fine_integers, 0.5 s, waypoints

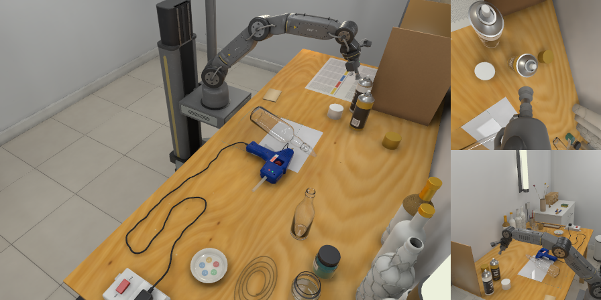R 709 99 243, 46 7 -88, 87 -21 44, 40. Base. Camera 864 -1177 902, -39 62 -67, 85 53 0
70927,9871,24319,21864,17992,6049,4000,0,0,0

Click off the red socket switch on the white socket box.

60018,-5504,24597,24662,14754,4711,4000,-2,0,0
